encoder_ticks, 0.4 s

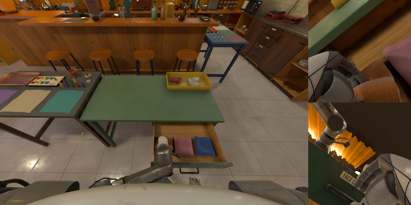R joints -15 27 -78 45 -113 -111 162, 159 -235 697, 95 0 -33, 33 0 95, 30, tips 15 28 134, 25 74 135, 6 74 135, -11 75 131. L joints 3 4 -69 87 -34 -73 76, 382 -75 704, 3 0 -100, -100 1 -3, 37, tips 14 -24 134, 25 -78 136, 7 -77 136, -12 -78 132. Torso joints 821. Base. Head 0 50. Camera 128 -2 1515, 64 0 -77, 0 -100 0
1873,2353,1164,2560,764,782,3887,30,15,28,134,25,74,135,6,74,135,-11,75,131,2082,2089,1264,3041,1666,1221,2917,37,14,-24,134,25,-78,136,7,-77,136,-12,-78,132,821,0,0,2048,2047,2616

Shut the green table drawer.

1873,2353,1164,2560,764,782,3887,30,15,28,134,25,73,135,6,74,135,-11,75,131,2083,2085,1275,3053,1701,1204,2889,43,14,-21,134,25,-81,136,7,-81,136,-12,-81,132,821,0,0,2048,2047,2616
